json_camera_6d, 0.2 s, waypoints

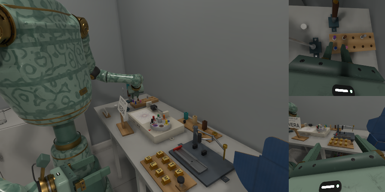R -145 212 520, 77 -21 60, 61 -2 -79, 110. L -72 4 1298, -9 54 84, 97 -14 20, 26. Base. Camera 543, -8 -93 -35
{"right": {"position": [-0.145, 0.212, 0.520], "rotation": [-0.178, -0.978, -0.106, 0.607, -0.024, -0.794], "gripper": 0.110}, "left": {"position": [-0.072, 0.004, 1.298], "rotation": [-0.228, -0.832, 0.505, 0.969, -0.144, 0.200], "gripper": 0.026}, "base": [0.000, 0.000, 0.000]}

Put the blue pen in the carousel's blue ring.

{"right": {"position": [-0.145, 0.213, 0.520], "rotation": [-0.178, -0.978, -0.106, 0.607, -0.024, -0.794], "gripper": 0.110}, "left": {"position": [-0.069, 0.038, 1.310], "rotation": [-0.226, -0.830, 0.510, 0.970, -0.145, 0.193], "gripper": 0.026}, "base": [0.000, 0.000, 0.000]}
